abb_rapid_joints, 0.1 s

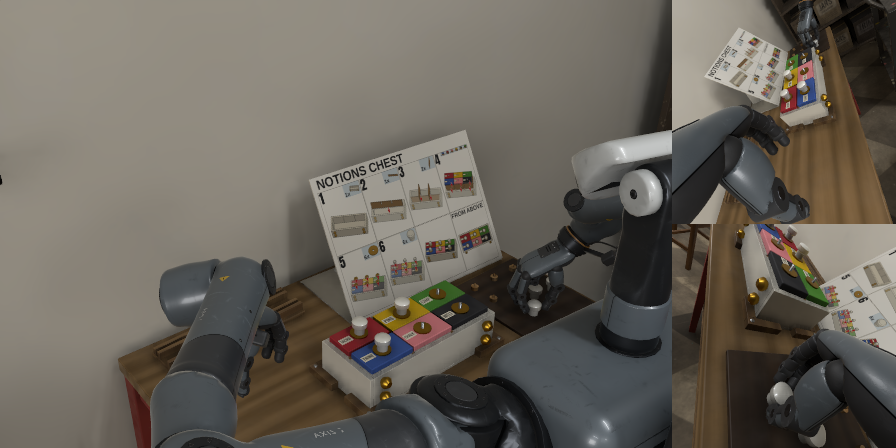R joints 81 98 -104 104 139 -39 -66, 499 -382 33, 0 1 -100, 53 85 1, 25, tips 17 25 124, 25 65 125, 6 67 125, -13 40 67. L joints 90 116 -83 136 125 -50 -28, 438 260 209, 1 0 -100, -52 85 0, 66, tips 17 -6 124, 27 -88 125, 6 -88 125, -13 -40 67. Torso joints 591. Base. Camera -333 623 936, 73 -47 -50, -54 -84 0
T_ROB_R: MoveAbsJ [80.7,98.2,-103.6,104.2,139.3,-38.8,-66.3], vmax, fine, tool0;
T_ROB_R: g_MoveTo 24.6;
T_ROB_R: Set_thumb [17.1,25.1,123.5];
T_ROB_R: Set_index [25.2,65.5,125.1];
T_ROB_R: Set_middle [5.6,67.0,124.8];
T_ROB_R: Set_ring [-13.1,40.3,66.7];
T_ROB_L: MoveAbsJ [90.1,116.2,-83.0,136.1,125.1,-50.3,-28.0], vmax, fine, tool0;
T_ROB_L: g_MoveTo 65.5;
T_ROB_L: Set_thumb [16.6,-5.7,123.8];
T_ROB_L: Set_index [27.3,-87.8,125.0];
T_ROB_L: Set_middle [5.6,-87.6,124.5];
T_ROB_L: Set_ring [-13.1,-40.3,66.5];
Set_torso [591.4];
Set_base [0.0,0.0,0.0];

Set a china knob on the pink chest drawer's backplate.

T_ROB_R: g_MoveTo 17.1;
T_ROB_R: Set_thumb [17.0,26.4,123.5];
T_ROB_R: Set_index [24.4,60.9,125.0];
T_ROB_R: Set_middle [5.6,60.9,124.8];
T_ROB_R: Set_ring [-13.2,40.4,66.2];
T_ROB_L: g_MoveTo 65.8;
T_ROB_L: Set_thumb [16.8,-5.7,123.8];
T_ROB_L: Set_index [27.8,-88.4,125.0];
T_ROB_L: Set_ring [-13.2,-40.3,66.6];
